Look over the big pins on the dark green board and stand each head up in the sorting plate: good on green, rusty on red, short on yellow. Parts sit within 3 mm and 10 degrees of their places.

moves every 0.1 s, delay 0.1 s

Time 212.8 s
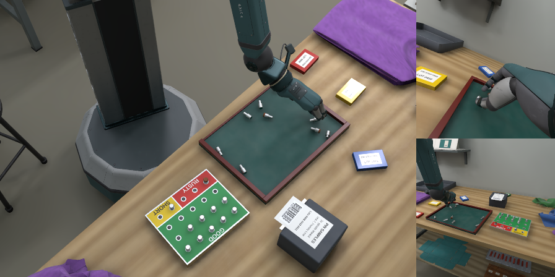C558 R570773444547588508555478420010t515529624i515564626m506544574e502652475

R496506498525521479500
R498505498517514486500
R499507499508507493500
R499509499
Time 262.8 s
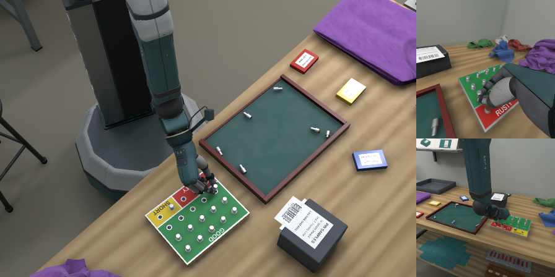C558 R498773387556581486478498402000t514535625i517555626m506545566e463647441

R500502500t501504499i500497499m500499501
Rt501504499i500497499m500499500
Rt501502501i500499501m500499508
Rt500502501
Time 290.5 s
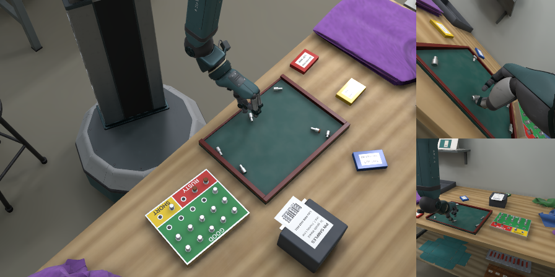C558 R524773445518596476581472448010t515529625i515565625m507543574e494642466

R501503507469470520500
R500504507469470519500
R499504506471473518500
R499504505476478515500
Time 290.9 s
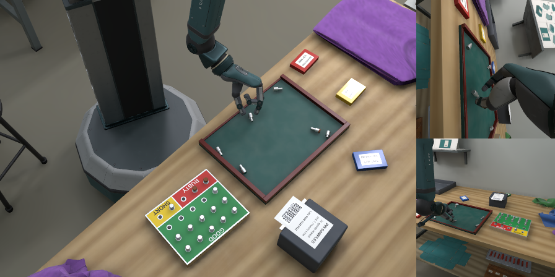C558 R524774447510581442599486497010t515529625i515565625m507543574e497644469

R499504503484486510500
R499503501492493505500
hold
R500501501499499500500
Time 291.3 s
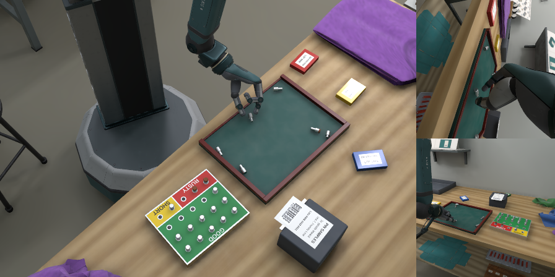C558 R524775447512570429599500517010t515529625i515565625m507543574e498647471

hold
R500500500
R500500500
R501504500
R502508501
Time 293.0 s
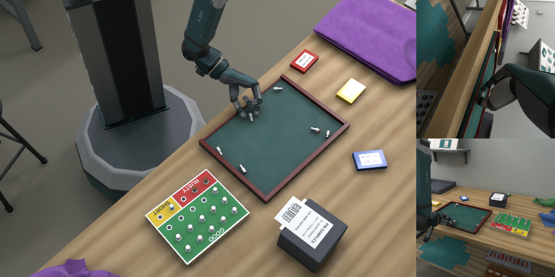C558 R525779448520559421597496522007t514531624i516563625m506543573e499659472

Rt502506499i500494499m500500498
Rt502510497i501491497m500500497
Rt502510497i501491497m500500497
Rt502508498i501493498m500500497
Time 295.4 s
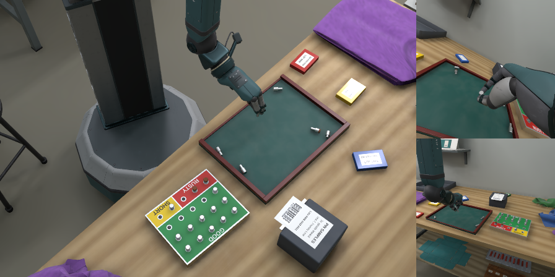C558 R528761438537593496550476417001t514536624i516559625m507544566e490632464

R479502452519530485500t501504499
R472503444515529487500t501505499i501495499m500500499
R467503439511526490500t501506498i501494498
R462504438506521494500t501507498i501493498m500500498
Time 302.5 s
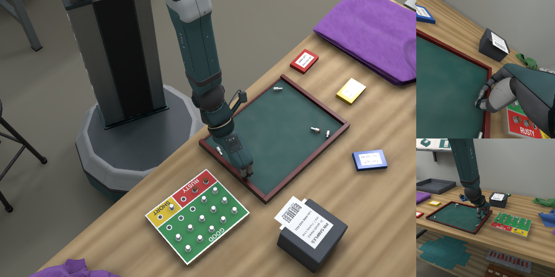C558 R518778403511599506545500411014t515525624i515565625m506543574e478644450

R500500500499499501500t500499500i501500500
R502500501497491505500m500500499
R505500502493481511500t500502500i500498500
R508500504488471516500
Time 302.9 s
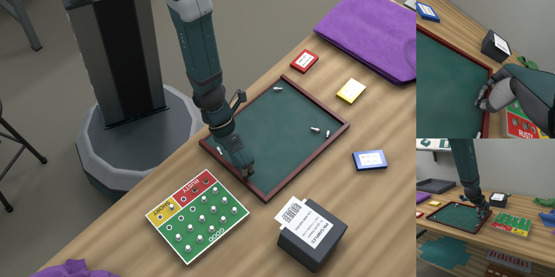C558 R518778403506600503552500415015t515524624i516565626m506543573e478644450

R508500506483465518500m500500499
R506501507478462518500
R504502507476464516500
R502502506478471512500
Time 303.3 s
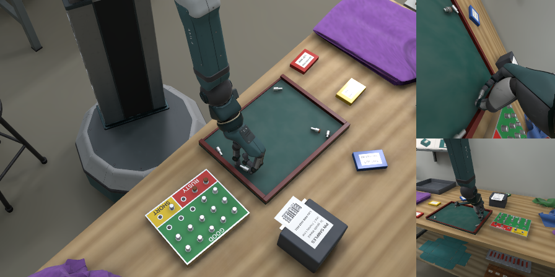C558 R520778404486596475586499450014t515525625i515565626m506543572e481644453

R500503504482480508500
R500502502490489504500
R500501502496496501500
hold
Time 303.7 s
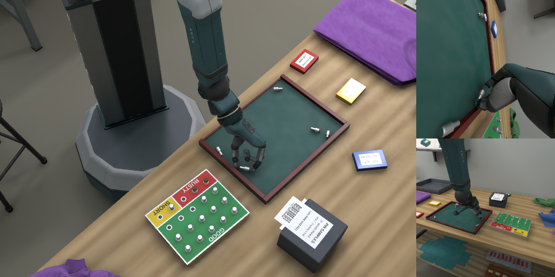C558 R521778405486586452596500473014t515525625i515565626m506543572e483646454

hold
R500500500
R500498500t500501500i500499500
R500492500t500499500i500501500
R500487500t500497500i500503500
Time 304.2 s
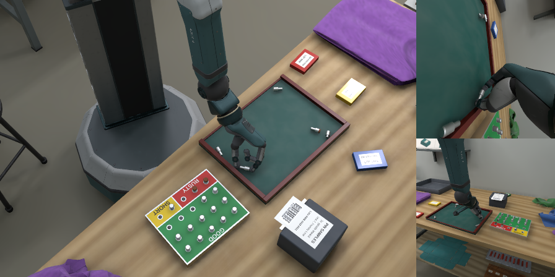C558 R521778405486586452596500473014t515525625i515565626m506543572e483646454

R500490500t500494500i500506500
Rt500495500i500508500m500500501
Rt500498500i500505500
hold
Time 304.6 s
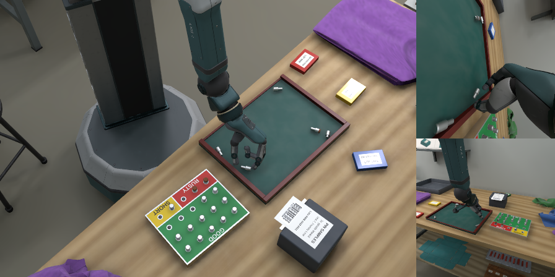C558 R521774405486586452596500473022t515520625i515571626m506543573e483642454

R499500499501501500500t501507500i500494500m500500501
R499498499503504497500
R500497498506509493500t500506500i499493500
R500497497511518486500t500502499i500497499
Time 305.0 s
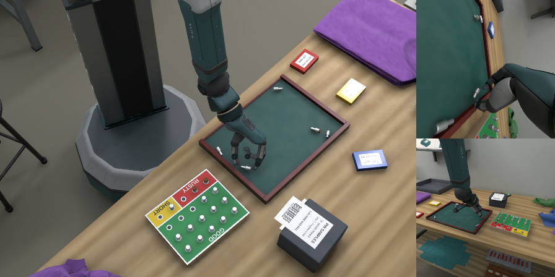C558 R520774405486587453595499470016t515525625i516569626m506543574e483642454

R499497496516527480500t500502499i500497499m500500499
R498497496519533475500t500501500m500501500
R497498496520535473500i500498500
R496499496520536472500m500500499
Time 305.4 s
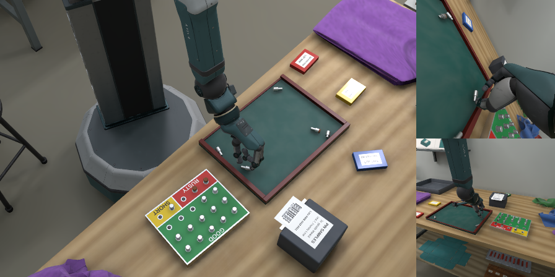C558 R521773405498597475578486439012t515528624i515565625m506543573e481642453

R495500496521536471500
R495502497521536471500t500501500i500501500m500500501
R495503498520534472500
R496504498516527477500
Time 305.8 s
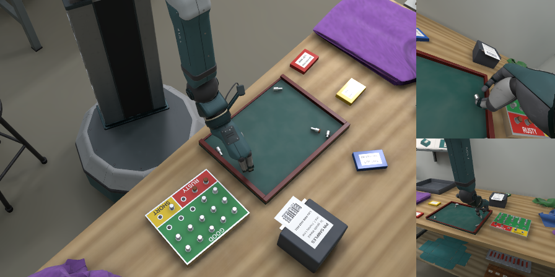C558 R520773404531595497531487406011t515528624i516563625m506544573e478643450

R497504499511519484500
R498506499505510492500
R498508500
R499509500500500500500
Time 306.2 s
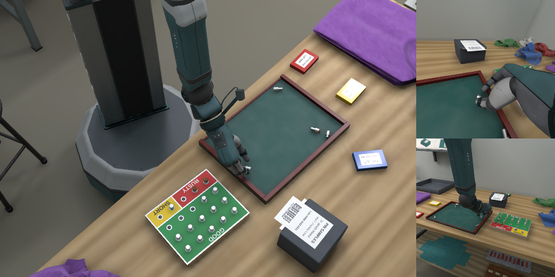C558 R520774404552585500501500400011t516528624i516565625m506544574e477646449

R500508500
hold
hold
hold
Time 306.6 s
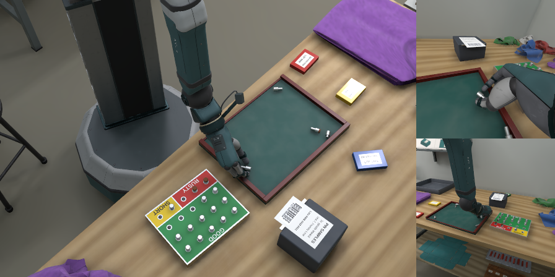C558 R520778404553585500501500400011t516528624i516565625m506544574e477649449

Rt500505500i500496500
hold
Rt500505500i500496500
Rt499505500i500496500
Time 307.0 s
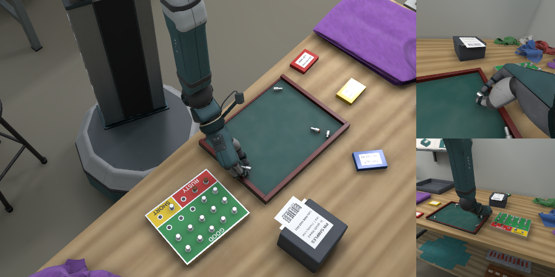C558 R520778404553585500501500400005t516532624i516561625m506544574e477649449

Ri500496500
Rt499504500i500496500
Rt500501500i500499500
Rm500500499
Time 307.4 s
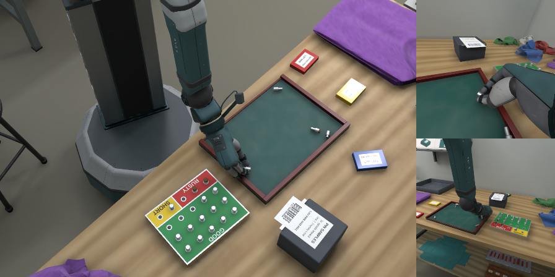C558 R520778404553585500501500400001t515535625i516559626m506544574e477649449

R501500499500497504500
R502500499500491510500m500500498
R504499499498483518500t500501499
R505499499496475524500
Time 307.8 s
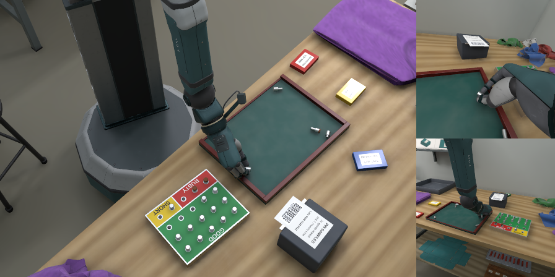C558 R520778404545589504508500400002t515535625i516559626m506544573e477648449

R505499500493469526500
R505499500490467525500
R505499502488466523500
R505499503486465521500
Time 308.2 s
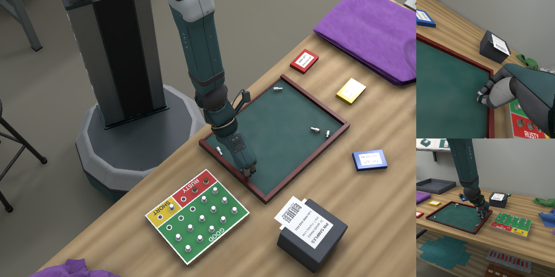C558 R521778404509600504550499413002t515535624i516559626m506544572e479645451

R504500504483465519500
R503501505481466516500
R501501506478467515500
R500502506475468513500
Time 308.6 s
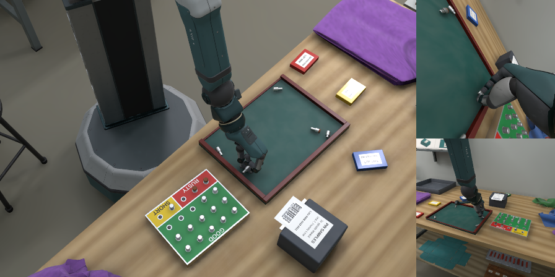C558 R521778404488598482581499442002t515535624i516559626m506544572e481644453

R499503506471470511500
R499505506468473509500t500502500i500499499
R498505506470479506500
R498504504476486503500
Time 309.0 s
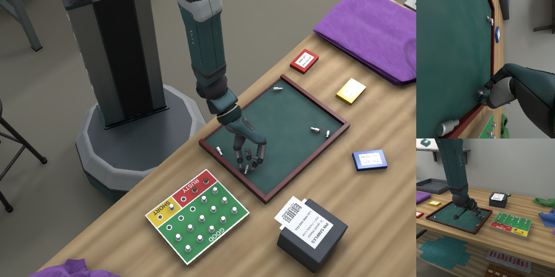C558 R521778405491576436599500485001t515535624i516559625m506544572e484648454

R498503503485492502500
R499501501493496501500
R500500500498499500500
R500500500t501501500
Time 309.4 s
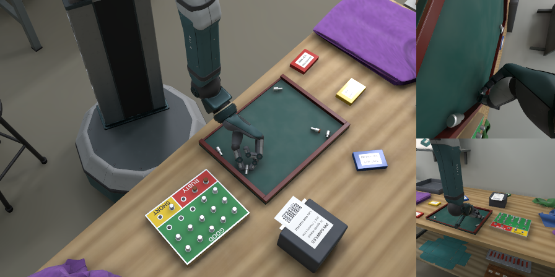C558 R521778405497563422600500496001t515536624i516559625m506544572e485655455

hold
hold
hold
R500501500
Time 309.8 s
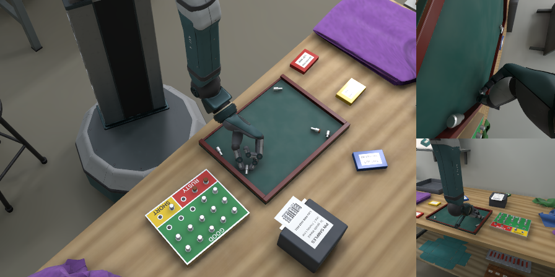C558 R521778405497563423600500496002t515535625i516559625m506544572e485655455

hold
hold
hold
R500502501497499498500t500501500i500499500
R499504501494499496500t500501500i500499500
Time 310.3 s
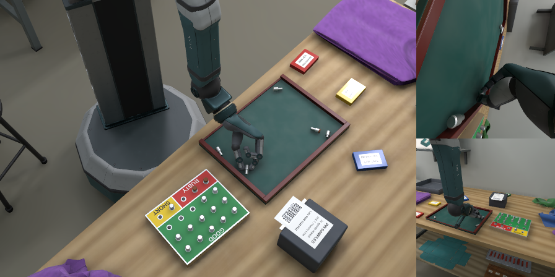C558 R521778405497563423600500496002t515535625i516559625m506544572e485655455

R499504501495499497500t500498500i500502500
Rt501497500i500503500
Ri500502500
R500502500500500500500
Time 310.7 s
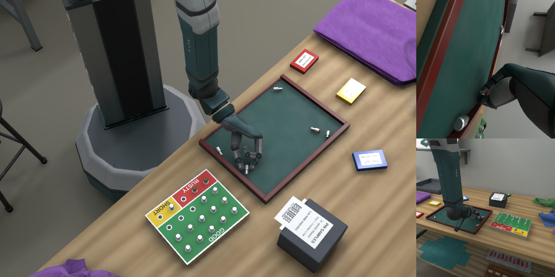C558 R521779406499559419600496497003t514534625i516560625m506544572e485659455

Rt502498500i500502500
Rt502504500i500499501m500500502
Rt502505500i500497501
hold
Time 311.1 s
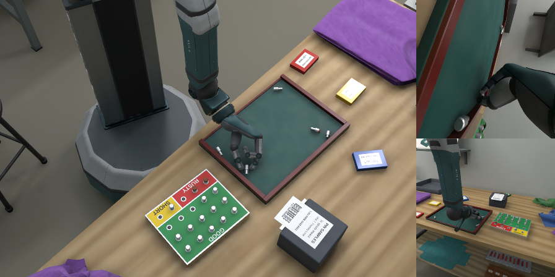C558 R521779406500558419600496497004t513534624i516560625m506544573e485659455

Rt501502499i500498499
R500502499t502506498i501495498m500500499
Rt502510497i501491497m500500497
Rt502511496i502489496
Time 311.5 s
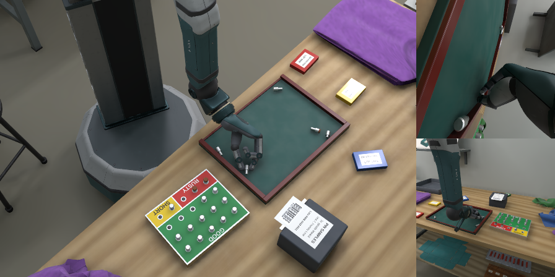C558 R521779406500558419600496497001t514535624i516559626m506544574e485659455

Rt502510497m500500497
Rm500500497
Rm500500497
Rm500500497
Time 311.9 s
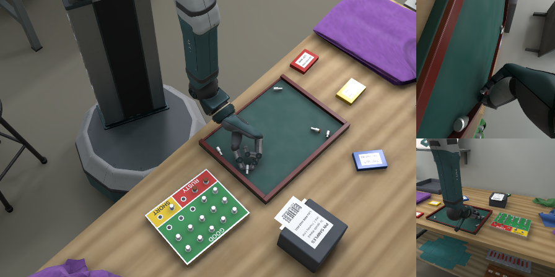C558 R521779406500558419600496497000t514537624i516559625m506544570e485659455

hold
R500499500m500500497
R500495500
R500488499501501499500t501508498i501491498m500500497
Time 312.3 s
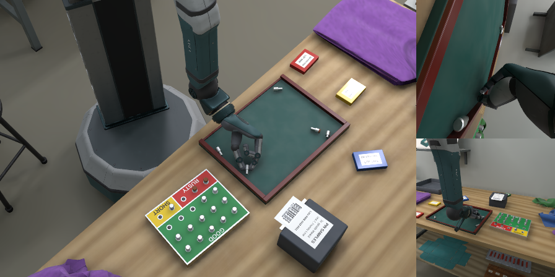C558 R521779406500559419600496497000t514537624i516559625m507544567e485658455

R500483499503503497500t501505499i501494499m500500497
R501481498511508491500t501504499i501495499m500500499
R502482496519514484500m500500501
R502483494524519479500
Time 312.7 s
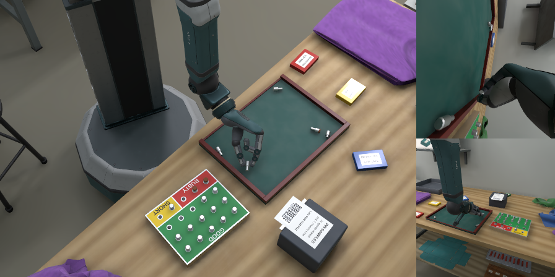C558 R522772405499567425599488489001t515536625i516558626m507544564e485652455

R500485493526522477500t500506498i500496498m500500502
R500487493526523476500
R499489492526524476500
R498491492526525476500
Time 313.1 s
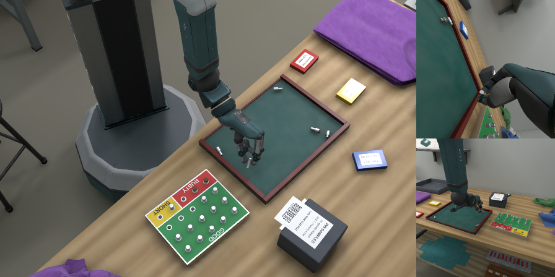C558 R522767404506588453582469452001t514536624i516559625m507544566e482643454

R497492492525525476500i501494499
R496493491524526476500t501504499i501495499
R493495490523527477500t501505498i501493498
R487497486522528477500t501507498m500500499
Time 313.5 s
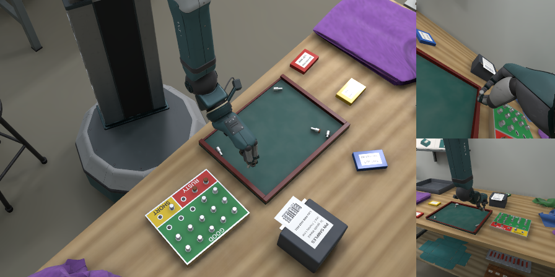C558 R522765402526595481547470417001t514536624i516559626m507544566e479639452

R481498482521529477500t501508498i501492498m500500498
R470500474519531478500t501509497i501491497
R459502468517531480500t501510497i502490497m500500498
R448503463511527486500t501511497
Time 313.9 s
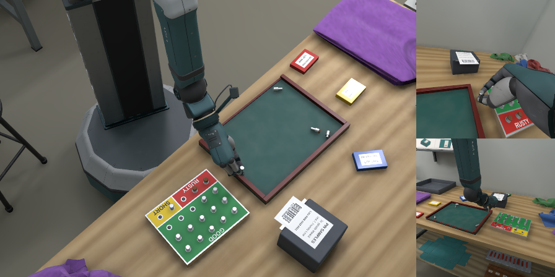C558 R514764394550586491501489401000t514536624i516558625m507545565e473638448

R441505460506522492500t501510497i502491497m500500498
R440509463502516497500t501511497i501490497
R446512469500512500500
R463513480500508500500i501490496
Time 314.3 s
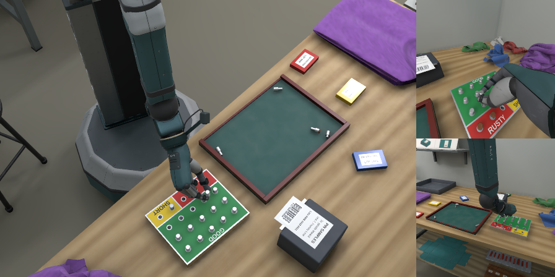C558 R492767379556581483472499404000t514536624i516558626m507545563e460641441

R482512491
R495508498t501509497i501491497
Rt501506498i501495498
Rt501504499i501496499m500500502
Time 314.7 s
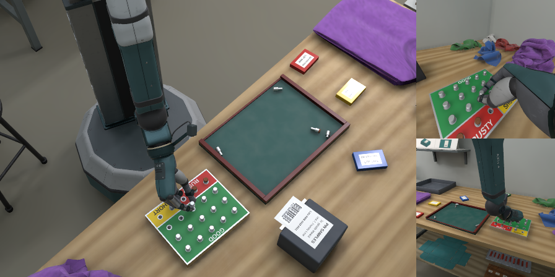C558 R485771375555581480467499405000t514536624i516558625m507545563e455646438

Rm500500503
hold
Rm500500502
R500501500
R500506500
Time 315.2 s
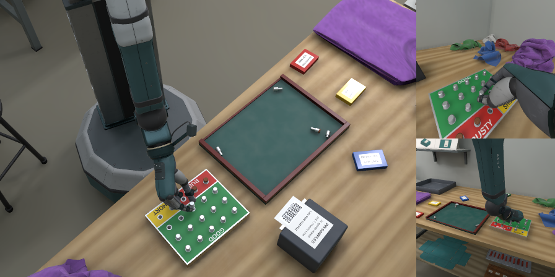C558 R485771375555581480467499405001t514536624i516559625m507544565e455646438

R500508500
hold
R500502500
hold
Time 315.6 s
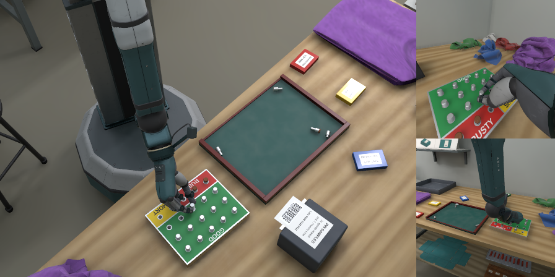C558 R485773375555581480467499405001t514536625i516559625m507544566e455648438

hold
R499501500
R499503500
R500503500
